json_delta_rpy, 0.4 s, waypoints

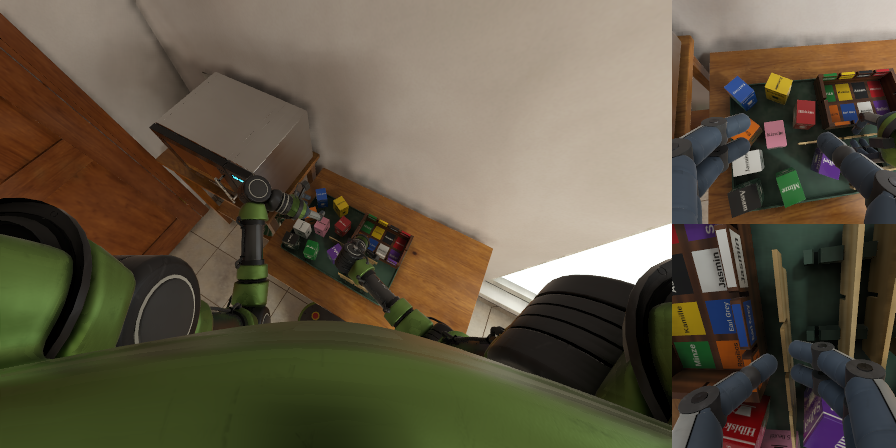R 391 -62 80, 13 -6 -99, -89 42 -15, 10, tips 0 -15 145, 12 13 146, -12 13 146. L 470 117 295, 47 -36 -81, -60 -80 0, 58, tips 0 38 146, 12 -37 146, -12 -37 146. Base. Head 5 66. Camera 91 6 1017, 40 4 -91, 9 -100 0

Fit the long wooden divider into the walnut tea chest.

{"right": {"position": {"x": 0.8, "y": 0.4, "z": -27.7}, "thumb": {"thumb_x": 0.0, "thumb_y": -0.2, "thumb_z": -0.3}, "index": {"index_x": 0.0, "index_y": 0.5, "index_z": 0.0}, "middle": {"middle_x": 0.0, "middle_y": 0.5, "middle_z": 0.0}}, "left": {"position": {"x": 0.0, "y": -0.1, "z": 0.0}, "thumb": {"thumb_x": 0.0, "thumb_y": 0.0, "thumb_z": 0.2}, "index": {"index_x": 0.0, "index_y": 0.4, "index_z": 0.3}, "middle": {"middle_x": 0.0, "middle_y": 0.4, "middle_z": 0.3}}}
